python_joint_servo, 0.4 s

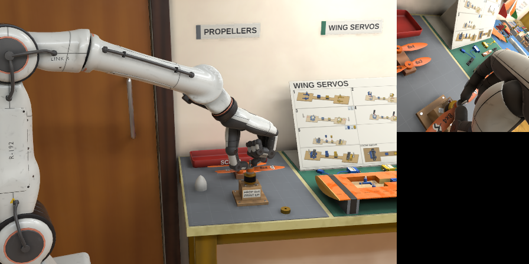R joints -11 -2 112 -6 33 -13, 620 133 89, 7 1 -100, 97 23 7, 3, tips 25 49 154, 26 83 156, 9 62 96, -14 58 86, -30 57 77. Torso joints 360. Camera 189 -828 517, 27 92 -29, 96 -30 -3
arm.servo_j([-0.190, -0.041, 1.960, -0.111, 0.584, -0.220])
arm.gripper.move(0.003)
arm.move_thumb(0.025, 0.049, 0.154)
arm.move_index(0.026, 0.083, 0.156)
arm.move_middle(0.009, 0.062, 0.096)
arm.move_ring(-0.014, 0.058, 0.086)
arm.move_little(-0.030, 0.057, 0.077)
torso.move(0.360)

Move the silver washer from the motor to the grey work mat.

arm.servo_j([-0.189, -0.054, 1.926, -0.128, 0.638, -0.233])
arm.gripper.move(0.000)
arm.move_thumb(0.026, 0.054, 0.152)
arm.move_index(0.026, 0.079, 0.154)
arm.move_middle(0.009, 0.063, 0.090)
arm.move_ring(-0.014, 0.059, 0.080)
arm.move_little(-0.030, 0.059, 0.073)
